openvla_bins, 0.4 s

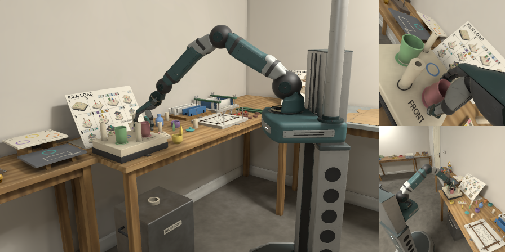R -223 6 1642, 3 97 23, -91 -8 42, 68, tips 15 5 125, 21 88 125, 4 88 125. Base. Camera 1326, -3 -97 -25

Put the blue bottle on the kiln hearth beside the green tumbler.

140 69 127 127 135 131 181 128 128 128 128 128 128 128 128 128 128 128 128
